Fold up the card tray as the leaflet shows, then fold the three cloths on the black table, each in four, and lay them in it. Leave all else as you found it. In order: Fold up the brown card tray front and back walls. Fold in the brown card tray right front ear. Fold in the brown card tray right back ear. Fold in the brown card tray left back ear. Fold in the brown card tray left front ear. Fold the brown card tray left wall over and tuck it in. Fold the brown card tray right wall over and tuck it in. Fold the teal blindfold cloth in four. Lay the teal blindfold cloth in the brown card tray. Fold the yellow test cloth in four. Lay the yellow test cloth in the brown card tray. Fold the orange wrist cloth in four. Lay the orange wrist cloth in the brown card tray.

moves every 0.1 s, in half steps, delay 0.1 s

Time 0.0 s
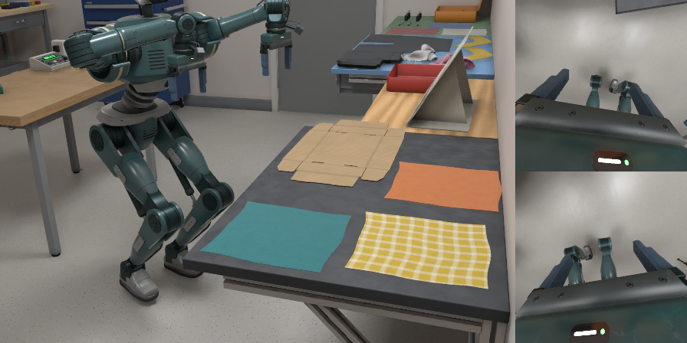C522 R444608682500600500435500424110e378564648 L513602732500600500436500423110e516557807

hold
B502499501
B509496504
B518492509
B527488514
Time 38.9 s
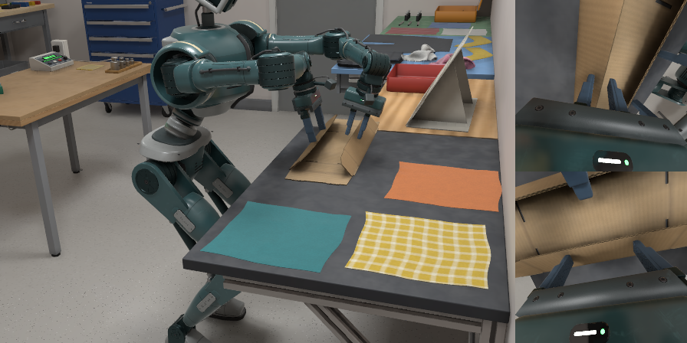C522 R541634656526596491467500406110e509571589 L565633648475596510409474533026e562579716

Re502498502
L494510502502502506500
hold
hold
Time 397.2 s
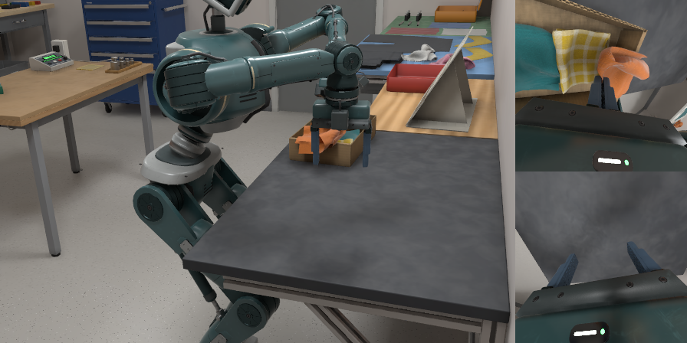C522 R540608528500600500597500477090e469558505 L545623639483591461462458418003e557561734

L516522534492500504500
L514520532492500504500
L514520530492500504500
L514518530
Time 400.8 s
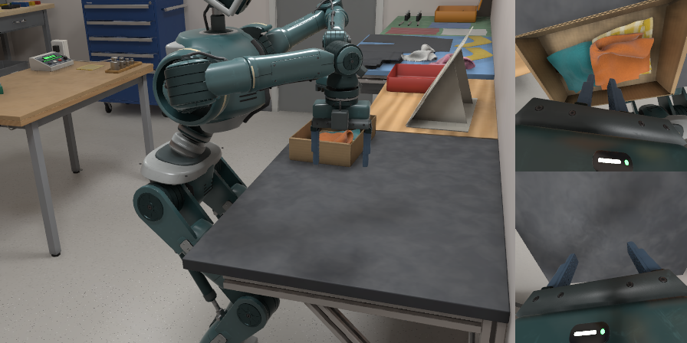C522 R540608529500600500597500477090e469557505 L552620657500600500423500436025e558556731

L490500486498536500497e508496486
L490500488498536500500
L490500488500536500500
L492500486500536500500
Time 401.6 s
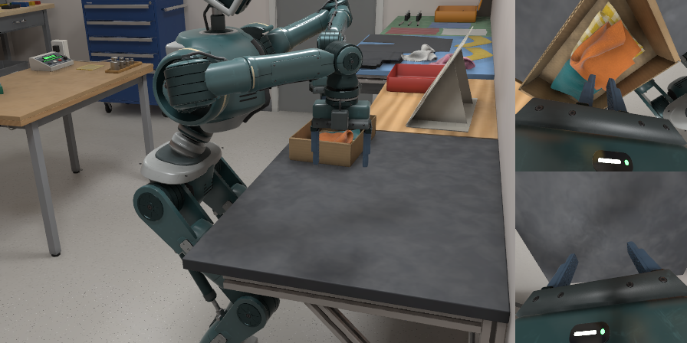C522 R540608529500600500597500477090e469557505 L548620651500600500401500484022e562554724

L490500488500536500500
L492500486500536500500e508494484
L492500486500536502500e506492482
L492500486500536500500
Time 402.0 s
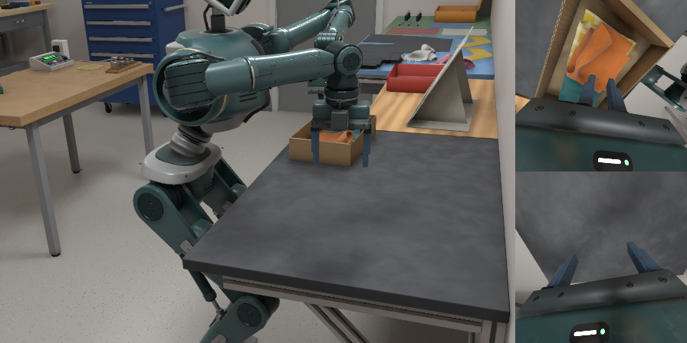C522 R540608529500600500597500477090e469557505 L546620648500600500401500510022e564554721

L492500488500536500500
L490500488500536500500
L492500488500532500500
L494500492500520500500
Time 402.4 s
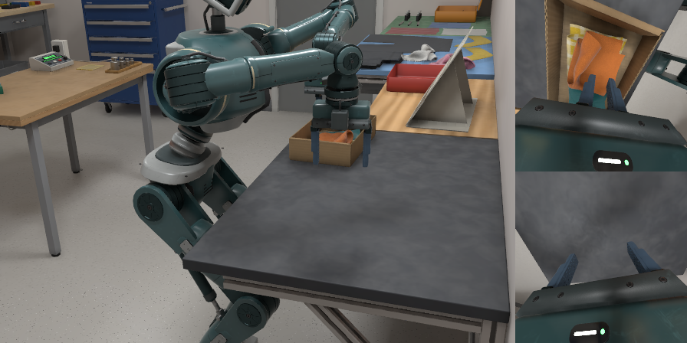C522 R540608529500600500597500477090e469558505 L544620645500600500407500536022e565553717

hold
L500500500
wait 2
L502500498 B499500500
L506500498 B497500500
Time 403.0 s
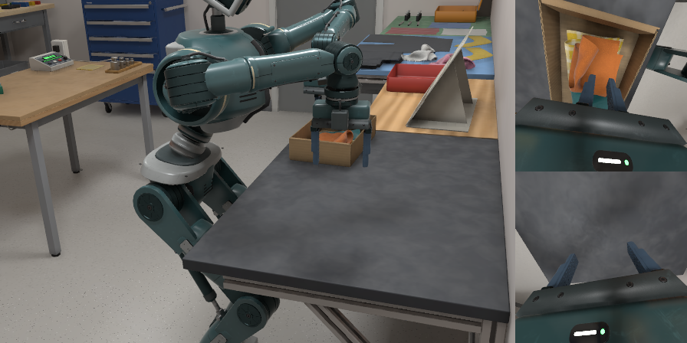C522 R540608529500600500597500477090e469558505 L544620645500600500409500541022e566553715

L510500496 B495500500
L514500496 B493500500
L518500494 B490500500
L520500492 B488500500
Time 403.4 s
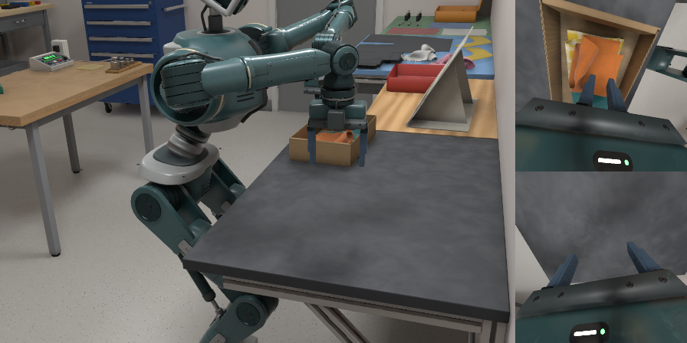C522 R538608529500600500597500477090e467558506 L544620645500600500409500541022e565554716

L522500490 B487500500
L526500490 B487500500
L528500490 B486500500
L530500490e502498496 B484500500
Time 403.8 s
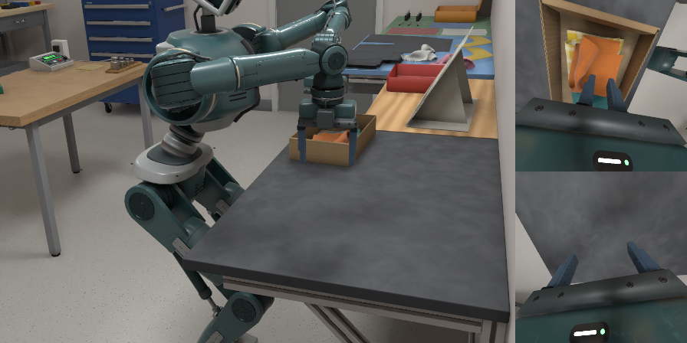C522 R532608531500600500597500477090e462558508 L544620645500600500409500541022e560555717

L530500488e502498494 B484500500
L530500488e502498494 B484500500
L530500488 B484500500
L528500488 B484500500
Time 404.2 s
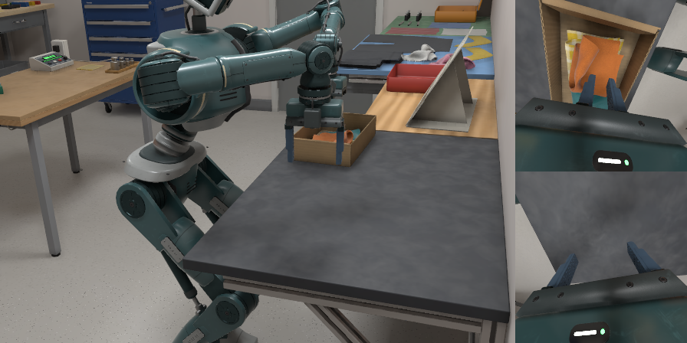C522 R526608534500600500597500477090e456558510 L544620645500600500409500541022e555555718

L526500490 B485500500
L526500490 B486500500
L524500492 B488500500
L522500492 B489500500
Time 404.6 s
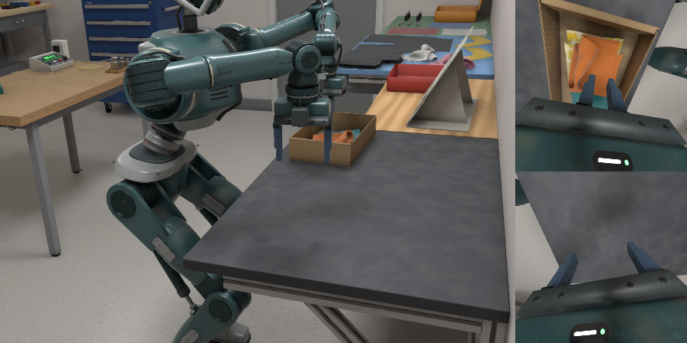C522 R520608536500600500597500477090e450558512 L544620645500600500409500541022e549555719

L518500494 B491500500
L512500494 B493500500
L508500496 B495500500
L506500498 B497500500
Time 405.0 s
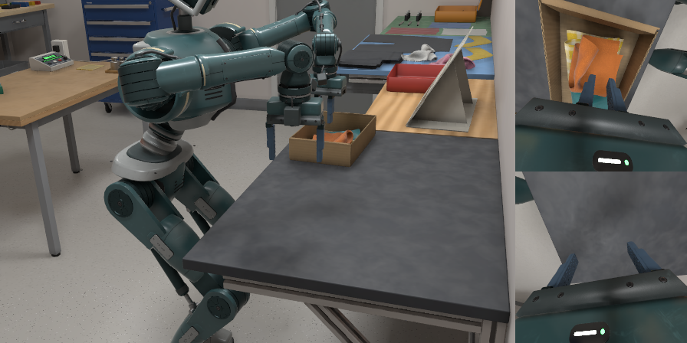C522 R517608537500600500597500477090e446558514 L544620645500600500409500541022e546556719

hold
hold
L494516498496500494497
L486534496494500488500
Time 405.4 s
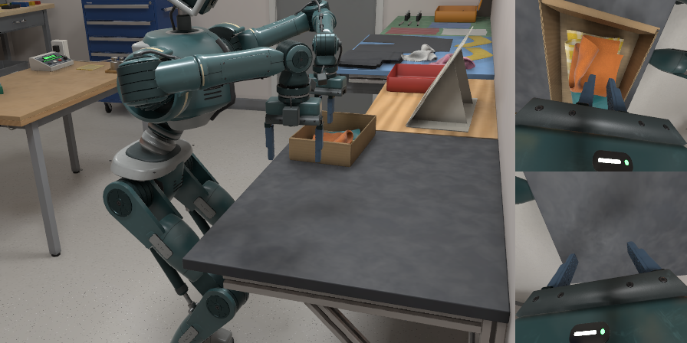C522 R516608538500600500597500477090e445558514 L544620645500600500409500541022e546556719

L482542494492500484500
L486540494494500486500
L490536498496502490500
L494534500
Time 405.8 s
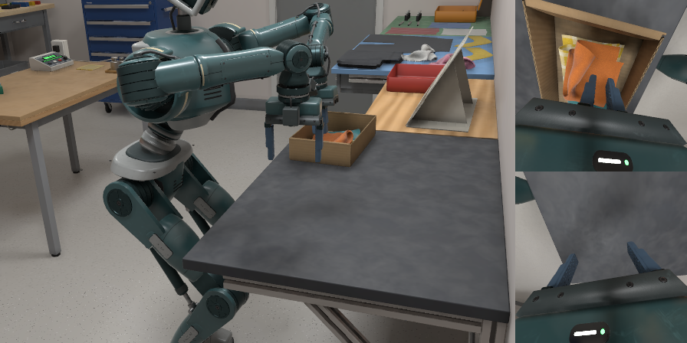C522 R516608538500600500597500477090e445558514 L541629644510599496409511541019e546558719

L496532500498500498500
L498534500498500498500
L498532502
L498526500e504508496
